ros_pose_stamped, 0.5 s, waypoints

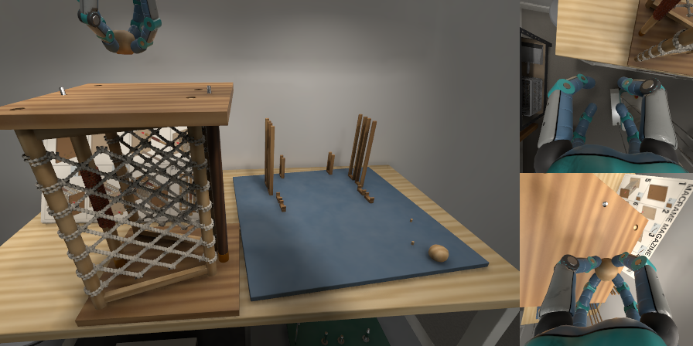R 573 34 398, 39 14 -91, 80 -54 26, 25, tips 0 -19 122, 19 0 122, 0 19 122, -19 0 122. L 424 253 219, 36 -3 -93, 61 -75 25, 46, tips 0 30 123, 30 0 123, 0 -30 123, -30 0 123. Base. Head -17 27. Camera 164 -27 392, 85 -26 -45, -29 -96 0
right_pose: {position: {x: 0.5732, y: 0.0343, z: 0.3979}, orientation: {x: 0.851, y: 0.479, z: 0.211, w: 0.037}}
right_gripper: {position: 0.0245}
right_thumb: {thumb_x: 0.0000, thumb_y: -0.0188, thumb_z: 0.1217}
right_index: {index_x: 0.0191, index_y: 0.0000, index_z: 0.1223}
right_middle: {middle_x: 0.0000, middle_y: 0.0191, middle_z: 0.1221}
right_ring: {ring_x: -0.0188, ring_y: 0.0000, ring_z: 0.1221}
left_pose: {position: {x: 0.4238, y: 0.2529, z: 0.2190}, orientation: {x: 0.922, y: 0.343, z: 0.165, w: 0.076}}
left_gripper: {position: 0.0463}
left_thumb: {thumb_x: 0.0000, thumb_y: 0.0301, thumb_z: 0.1231}
left_index: {index_x: 0.0298, index_y: 0.0000, index_z: 0.1232}
left_middle: {middle_x: 0.0000, middle_y: -0.0296, middle_z: 0.1233}
left_ring: {ring_x: -0.0297, ring_y: 0.0000, ring_z: 0.1234}
base: {forward: 0.0000, left: 0.0000, turn_left: 0.000}
head: {pan: -0.297, tilt: 0.471}

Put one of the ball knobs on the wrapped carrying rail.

right_pose: {position: {x: 0.5742, y: 0.1197, z: 0.3759}, orientation: {x: 0.801, y: 0.552, z: 0.228, w: 0.038}}
right_gripper: {position: 0.0098}
right_thumb: {thumb_x: 0.0000, thumb_y: -0.0016, thumb_z: 0.1118}
right_index: {index_x: -0.0087, index_y: 0.0000, index_z: 0.1048}
right_middle: {middle_x: 0.0010, middle_y: -0.0079, middle_z: 0.1051}
right_ring: {ring_x: 0.0076, ring_y: 0.0000, ring_z: 0.1057}
left_pose: {position: {x: 0.4239, y: 0.2540, z: 0.2188}, orientation: {x: 0.922, y: 0.343, z: 0.165, w: 0.076}}
left_gripper: {position: 0.0455}
left_thumb: {thumb_x: 0.0000, thumb_y: 0.0300, thumb_z: 0.1230}
left_index: {index_x: 0.0303, index_y: 0.0000, index_z: 0.1232}
left_middle: {middle_x: 0.0000, middle_y: -0.0304, middle_z: 0.1236}
left_ring: {ring_x: -0.0297, ring_y: 0.0000, ring_z: 0.1235}
base: {forward: -0.0004, left: 0.0000, turn_left: 0.000}
